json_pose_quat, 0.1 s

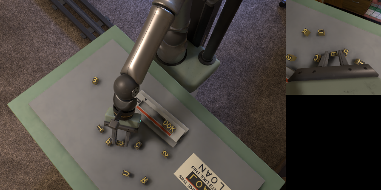R 547 215 903, 48 32 -81, 55 -83 0, 32. Base. Camera 602 386 1747, -25 -27 -93, -73 69 0
{"arm": {"position": [0.547, 0.215, 0.903], "rotation": [0.089, -0.912, -0.273, -0.292], "gripper": 0.032}, "base": [0.000, 0.000, 0.000]}

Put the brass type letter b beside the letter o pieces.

{"arm": {"position": [0.547, 0.215, 0.899], "rotation": [0.089, -0.913, -0.272, -0.292]}}
